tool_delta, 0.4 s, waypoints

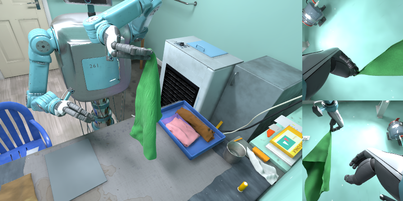R -174 452 425, 92 31 -24, 10 -78 -62, 33, tips 15 23 124, 21 71 125, 4 70 125. L 6 197 427, 97 5 -23, 22 21 95, 0, tips 12 -41 125, 21 -46 124, 6 -50 127. Base. Camera 814, 6 64 77, 100 -9 0

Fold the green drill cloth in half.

R500500500500500500501t500500500i500501500m500500500 L500500500t506474489i497515492m499511494
